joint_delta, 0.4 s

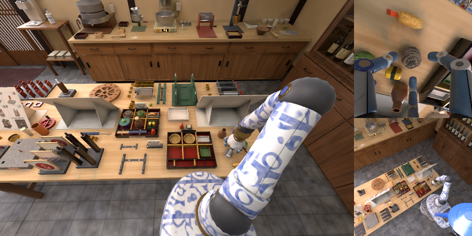R joints 41 38 14 125 -27 20 -87, 381 -181 62, 0 0 -100, 14 99 0, 64, tips 0 -40 147, 35 20 146, -35 20 146. Torso joints 586. Base. Camera 17 149 825, 63 -2 -77, -3 -100 0

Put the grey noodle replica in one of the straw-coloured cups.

R485533484481491484509499t500500500i500500500m500500500
